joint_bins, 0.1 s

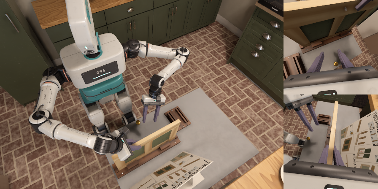R joints 103 20 -98 66 -53 70 -51, 561 13 260, -2 55 -84, 100 4 0, 19. L joints 70 62 -66 130 -103 73 54, 430 157 177, 34 -35 -87, -26 -93 27, 60. Torso joints 335. Base. Camera 848 -90 1171, -50 24 -83, 46 89 -2

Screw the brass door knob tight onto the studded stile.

128 128 128 128 128 128 128 0 128 120 123 127 126 136 123 119 128 128 128 128
